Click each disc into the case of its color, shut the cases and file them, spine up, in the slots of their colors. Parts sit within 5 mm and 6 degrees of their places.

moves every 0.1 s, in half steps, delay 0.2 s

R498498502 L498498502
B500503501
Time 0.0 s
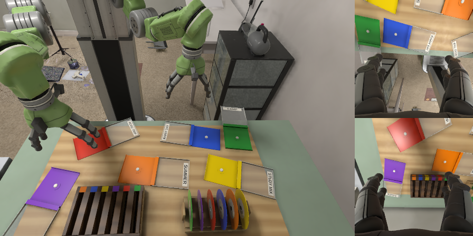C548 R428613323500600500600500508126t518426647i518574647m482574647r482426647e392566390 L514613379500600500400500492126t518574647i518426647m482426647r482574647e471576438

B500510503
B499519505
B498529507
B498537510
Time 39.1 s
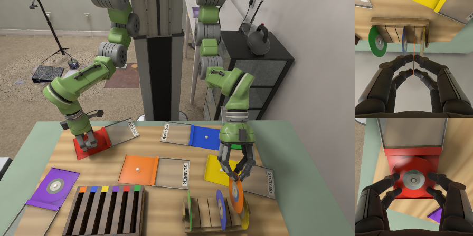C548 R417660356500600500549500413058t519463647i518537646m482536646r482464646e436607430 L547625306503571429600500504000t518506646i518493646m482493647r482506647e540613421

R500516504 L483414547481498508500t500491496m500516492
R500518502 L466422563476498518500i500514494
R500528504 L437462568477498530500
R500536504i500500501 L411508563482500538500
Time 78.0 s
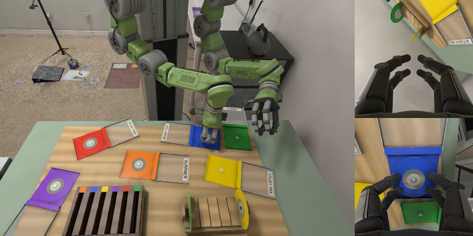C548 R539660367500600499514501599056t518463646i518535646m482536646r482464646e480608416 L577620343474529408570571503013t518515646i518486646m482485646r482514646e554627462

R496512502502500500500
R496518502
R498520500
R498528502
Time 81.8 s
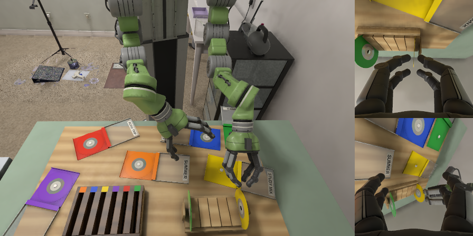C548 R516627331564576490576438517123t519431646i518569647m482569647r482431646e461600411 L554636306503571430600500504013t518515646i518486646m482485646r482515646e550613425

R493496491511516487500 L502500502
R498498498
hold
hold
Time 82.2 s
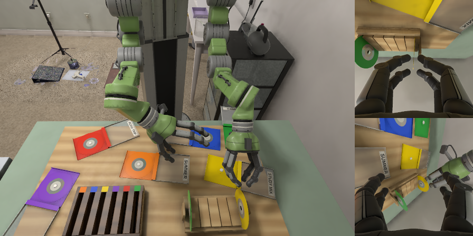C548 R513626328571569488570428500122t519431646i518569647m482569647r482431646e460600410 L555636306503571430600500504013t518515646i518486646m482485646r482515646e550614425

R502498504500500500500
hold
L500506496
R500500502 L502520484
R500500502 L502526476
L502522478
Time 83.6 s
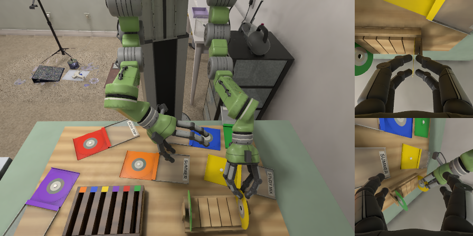C548 R513626328571569488570428500122t519431646i518569647m482569647r482431646e460600410 L555643300503571429600500504004t518510646i518490646m482490647r482510646e550613421

Lt500496500i500504500m500504500r500496500
Lt500499500i500502500m500501499r500498500
Lt500496497i500506497m500507496r500494497
Lt500492495i500512494m500514493r500488494
Lt500489494i500516491m500517491r500485492
Li500514493m500516492
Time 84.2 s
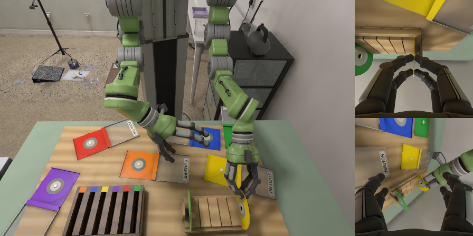C548 R513626328571569488570428500122t519431646i518569647m482569647r482431646e460600410 L555643300503571429600500504000t518507646i518494646m482494646r482507646e550613421

hold
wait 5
L500494502
L502486502
L502474502
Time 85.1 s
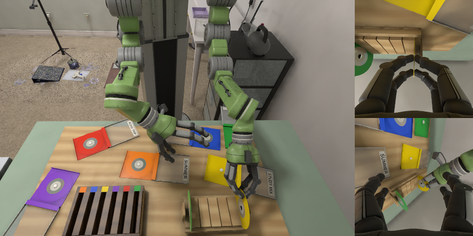C548 R513626328571569488570428500122t519431646i518569647m482569647r482431646e460600410 L555642300503571429600500504000t518506646i518494646m482494646r482506646e550612421

L500464504
L500458502
L500456502
L501452514
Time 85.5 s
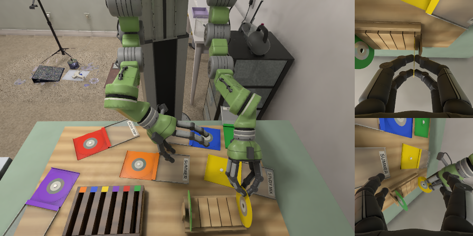C548 R513626328571569488570428500122t519431646i518569647m482569647r482431646e460600410 L555636301503571429600500504000t518506646i518494646m482494646r482506646e550611420

L500450538
R516484502502500500500e505502488 L504450561498498504500
R542460500506500499500e515502469 L513456574493496513500
R571444497508500499500 L532470580485494525500
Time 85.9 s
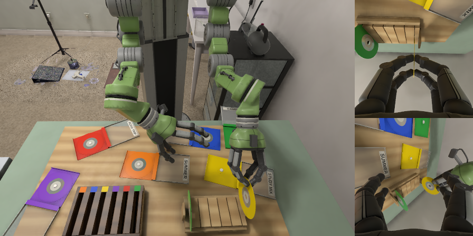C548 R515625328571569489570428500122t519431646i518569647m482569647r482431646e460600409 L555626307503570429600501505000t518506646i518494646m482494646r482506646e550611424

R595444493510500501500 L558482582478490536500
R611448493510500501500 L578488580473488546500
R617460494510500501500 L589498571473490552500
R617474492510500499500 L591506559474492554500
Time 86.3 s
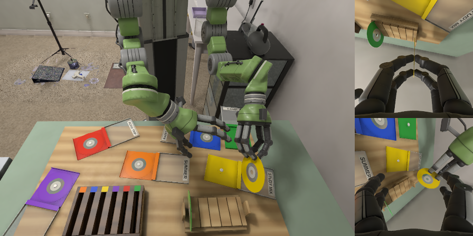C548 R533614326571570494570429495122t519431646i518569647m482569647r482431646e467595400 L566620324492558419596526510000t518506646i518494646m482494646r482506646e555619441

R619484492510500499500 L589512551474494554500
R619500492508500499500 L577510538477496550500
R617516494508502499500 L556510526484498541500
R601530496508502499500 L531504513489500525500
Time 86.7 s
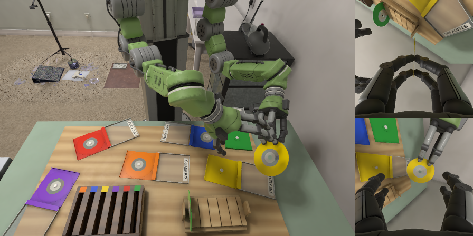C548 R559610324571571500570430489122t519431646i518569647m482569647r482431646e480589390 L583622334477537410578562506000t518506646i518494646m482494646r482506646e560625453

R574538499 L511502507495500512500
R542534500502502500500
R514518501
hold
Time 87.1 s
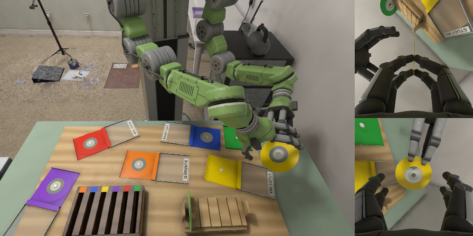C548 R576617324570571503571431486122t519431646i518569647m482569647r482431646e490587385 L588622336474530408570571503000t518506646i518494646m482494646r482506646e561625454

hold
hold
L498498500
hold
hold
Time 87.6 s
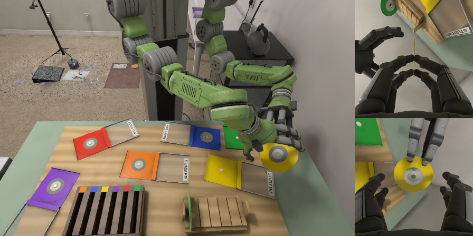C548 R577618324571571503570430485122t519431646i518569647m482569647r482431646e490587385 L588622336474530408570571503000t518506646i518494646m482494646r482506646e561625454

L496498502
hold
hold
hold
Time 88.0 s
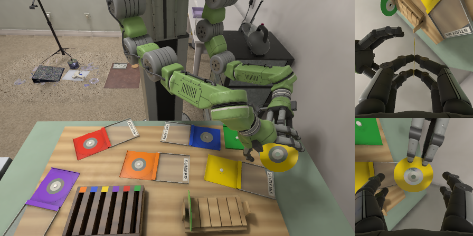C548 R577618324571571503570430485122t519431646i518569647m482569647r482431646e490587385 L587622336474530408570571503000t518506646i518494646m482494646r482506646e561625454

R514514501500498498500
R526530503502498498500
R528532501502498500500
R524522500502498500500t500504500i500497500m500498500r500503500
R516514502t500506500i500495500m500496500r500505500
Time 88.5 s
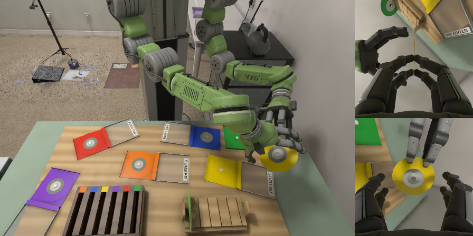C548 R580622324571570504570430485122t519431646i518569647m482569647r482431646e492588384 L587622336474530408570571503000t518506646i518494646m482494646r482506646e561625454

R506508503m500496500r500505500
R500502502t500501500i500499500m500499500r500501500 L498496502
Rt500503501i500494501m500494501r500506501
R498498502t500499500i500499500m500499500r500501500
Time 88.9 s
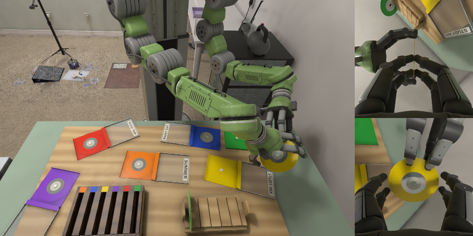C548 R584625324571570506570430485112t519436646i518564647m482565647r482436647e494588383 L587622336474530408570571503000t518506646i518494646m482494646r482506646e561625454

Rt500501501i500497501m500497501r500504501
Rt500504501i500494501m500494501r500507501
Rt500504499i500497499m500497499r500504499
Rt500508499i500502499m500493499r500498499
